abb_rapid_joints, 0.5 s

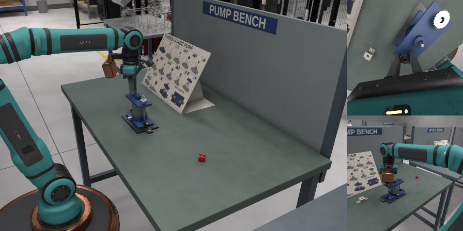R joints 1 -21 117 0 84 -138, 444 -8 132, 0 0 -100, -68 -73 0, 26. Camera -152 -1163 694, 51 72 -47, 82 -57 0
MoveAbsJ [1.2,-20.7,117.1,0.0,83.6,-138.0], vmax, fine, tool0;
g_MoveTo 25.9;

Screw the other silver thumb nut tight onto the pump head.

MoveAbsJ [1.2,-20.6,117.0,0.1,83.6,-68.3], vmax, fine, tool0;
g_MoveTo 0.3;
